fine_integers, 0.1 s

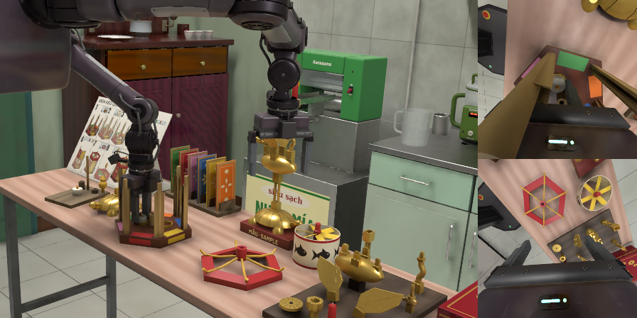R 491 -344 1029, 0 0 -100, 86 -50 0, 110. L 455 85 805, 0 0 -100, 98 19 0, 31. Base. Camera -507 -1124 1392, 72 65 -26, 68 -73 4
49086,-34398,102854,-27226,-15653,-2,11000,45454,8541,80459,-20013,-24153,4,3130,0,0,0

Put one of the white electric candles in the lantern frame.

49107,-34414,102837,-27233,-15658,12,11000,45483,8538,80386,-20007,-24152,5,4630,1,-1,-1
